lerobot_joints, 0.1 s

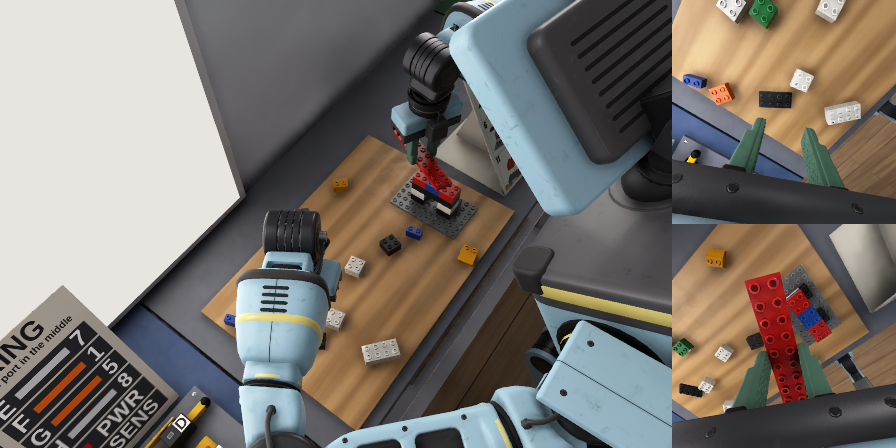R joints 122 25 -79 103 93 -100 105, 481 -76 935, 1 1 -100, -46 -89 -1, 31. L joints 120 54 -86 112 -89 93 -9, 479 262 882, -1 0 -100, -92 -40 1, 41. Torso joints 346. Base. Camera 153 535 1741, 37 -41 -83, -79 -61 -6
{"right_j1.pos": 122.0, "right_j2.pos": 25.3, "right_j3.pos": -79.5, "right_j4.pos": 103.1, "right_j5.pos": 92.6, "right_j6.pos": -99.8, "right_j7.pos": 105.3, "right_grip.pos": 28, "left_j1.pos": 120.0, "left_j2.pos": 54.5, "left_j3.pos": -86.2, "left_j4.pos": 112.1, "left_j5.pos": -89.0, "left_j6.pos": 93.2, "left_j7.pos": -9.0, "left_grip.pos": 37, "t1.pos": 345.5, "forward.pos": 0.0, "left.pos": 0.0, "turn_left.pos": 0.0}

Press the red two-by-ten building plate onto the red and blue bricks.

{"right_j1.pos": 119.7, "right_j2.pos": 28.5, "right_j3.pos": -80.3, "right_j4.pos": 107.9, "right_j5.pos": 91.5, "right_j6.pos": -98.7, "right_j7.pos": 97.6, "right_grip.pos": 0, "left_j1.pos": 119.9, "left_j2.pos": 54.4, "left_j3.pos": -86.2, "left_j4.pos": 112.0, "left_j5.pos": -89.1, "left_j6.pos": 93.1, "left_j7.pos": -9.0, "left_grip.pos": 37, "t1.pos": 346.7, "forward.pos": 0.1, "left.pos": -0.1, "turn_left.pos": 0.0}
